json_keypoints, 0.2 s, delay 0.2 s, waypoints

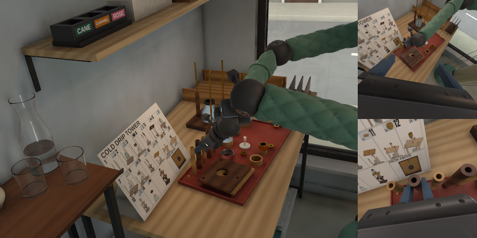R 940 201 108, 66 -24 -71, -35 -94 0, 21. L 760 486 431, 17 -75 -64, -97 -22 0, 110. Camera 710 1385 927, 21 -85 -49, -98 -20 -9
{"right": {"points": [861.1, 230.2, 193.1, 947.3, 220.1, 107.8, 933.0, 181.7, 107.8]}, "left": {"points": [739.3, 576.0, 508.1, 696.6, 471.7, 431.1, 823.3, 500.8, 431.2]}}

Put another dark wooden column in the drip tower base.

{"right": {"points": [862.2, 229.9, 219.6, 947.5, 214.8, 135.1, 936.7, 185.8, 135.1]}, "left": {"points": [739.1, 575.9, 508.3, 696.5, 471.6, 431.3, 823.1, 500.8, 431.3]}}
